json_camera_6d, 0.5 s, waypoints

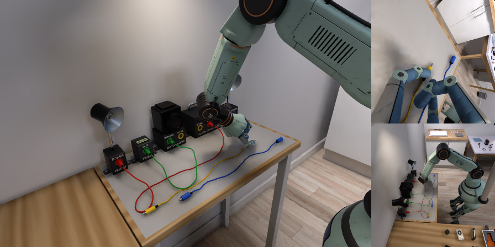R 249 52 871, 70 43 57, 65 -7 -75, 22, tips 0 -14 141, -18 -11 95, -20 11 146. Base. Camera 494, -6 -89 -46
{"arm": {"position": [0.249, 0.052, 0.871], "rotation": [0.289, -0.898, 0.332, 0.652, -0.069, -0.755], "gripper": 0.022, "thumb": [0.000, -0.014, 0.141], "index": [-0.018, -0.011, 0.095], "middle": [-0.020, 0.011, 0.146]}, "base": [0.000, 0.000, 0.000]}

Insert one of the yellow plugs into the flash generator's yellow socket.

{"arm": {"position": [0.257, 0.070, 0.884], "rotation": [0.288, -0.898, 0.333, 0.650, -0.072, -0.756], "gripper": 0.024, "thumb": [0.000, -0.014, 0.141], "index": [-0.017, -0.011, 0.095], "middle": [-0.024, 0.011, 0.148]}, "base": [0.000, 0.000, 0.000]}
